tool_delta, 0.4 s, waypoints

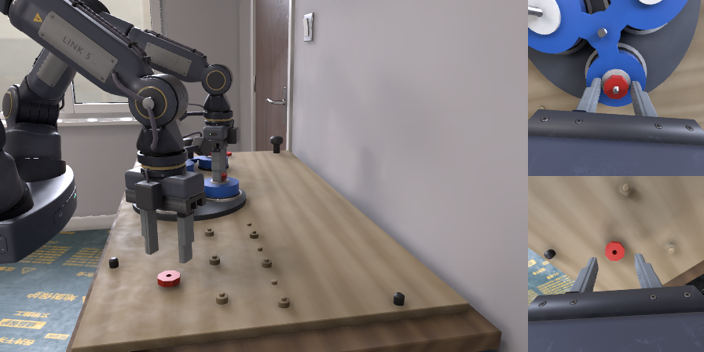R -143 284 605, 0 100 0, 89 0 -45, 53. L -106 278 1016, 0 100 0, 13 0 99, 44. Base. Camera 358, 0 27 96, 100 0 0

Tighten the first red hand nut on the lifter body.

R500500500500500500500 L500500500500500500458 B500500500
